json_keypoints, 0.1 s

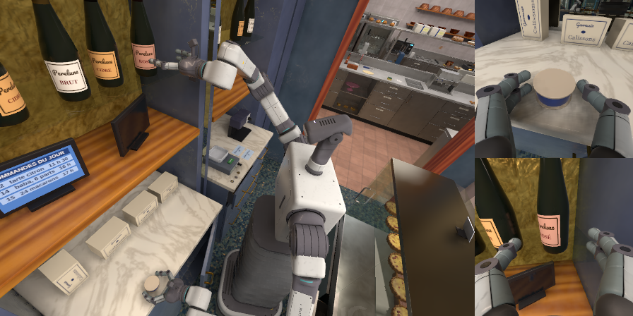R 604 -124 1738, 91 -40 -6, -41 -91 -1, 105, tips 0 -61 145, 12 60 147, -12 61 146. L 550 334 921, 95 -14 -27, -15 -99 0, 72, tips 0 46 146, 12 -44 147, -12 -44 147. Camera 292 635 2013, 0 -75 -66, -98 -13 15
{"right": {"points": [494.5, -75.1, 1744.6, 629.3, -66.6, 1738.4, 578.8, -180.6, 1737.7], "thumb": [0.0, -61.3, 145.3], "index": [11.5, 60.4, 146.5], "middle": [-11.5, 60.6, 146.4]}, "left": {"points": [435.9, 350.3, 954.0, 543.4, 288.0, 921.1, 556.9, 379.3, 921.5], "thumb": [0.0, 45.8, 145.7], "index": [11.5, -43.6, 146.8], "middle": [-11.5, -43.6, 146.7]}}

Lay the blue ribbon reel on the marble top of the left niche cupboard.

{"right": {"points": [494.5, -75.1, 1744.7, 629.4, -66.4, 1738.4, 578.7, -180.9, 1737.6], "thumb": [0.0, -61.6, 145.2], "index": [11.5, 60.4, 146.4], "middle": [-11.5, 60.9, 146.4]}, "left": {"points": [436.1, 350.1, 954.2, 544.1, 291.1, 921.3, 556.5, 375.7, 921.7], "thumb": [0.0, 43.2, 145.7], "index": [11.5, -38.8, 146.8], "middle": [-11.5, -38.6, 146.7]}}
